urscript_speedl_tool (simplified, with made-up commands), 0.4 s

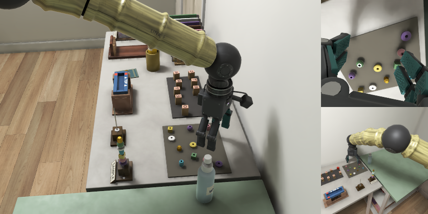R 132 633 658, -1 100 0, -50 -1 -86, 90. Base. Camera 691, -2 63 78, 100 2 0

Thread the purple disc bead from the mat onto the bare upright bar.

speedl(in_tool([0.078, 0.075, 0.002, 0.00, 0.00, -0.02]), a=5)
rq_move(187)
set_base([0.000, 0.000, -0.002])
